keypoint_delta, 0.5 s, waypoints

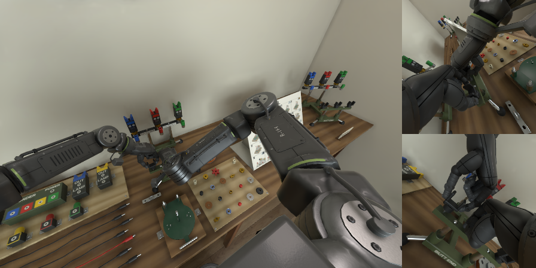R -149 519 381, -13 94 31, -47 -33 82, 0, tips 18 37 68, 15 41 105, 5 36 63, -8 33 53, -19 33 50. L -199 494 356, 6 99 -9, -82 0 -57, 14, tips 12 -21 104, 13 -59 105, 5 -38 53, -9 -36 47, -18 -35 42. Base. Head -30 43. Camera 1476, 0 68 73, 100 0 0

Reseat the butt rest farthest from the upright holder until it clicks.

R501512503497501497497501497t501501500i500500500m500500500r499500512l500500500 L498502503508500508487500489t505463482i507538480m500500500r501501501l501501501 B500500500 E500500
